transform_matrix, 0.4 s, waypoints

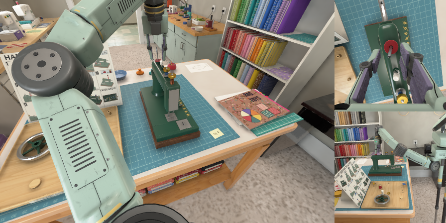R 794 -155 266, 21 -7 -98, -20 -98 3, 37. Base. Head -17 43. Camera 236 -25 481, 70 -22 -68, -30 -96 0
matrix: 0.957 -0.202 0.210 0.794 -0.191 -0.979 -0.068 -0.155 0.220 0.025 -0.975 0.266; gripper: 0.037
base: 0.000 0.000 0.000
head: -0.300 0.752

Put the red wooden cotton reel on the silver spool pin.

matrix: 0.783 -0.504 0.365 0.746 -0.504 -0.857 -0.103 -0.097 0.365 -0.103 -0.925 0.305; gripper: 0.043
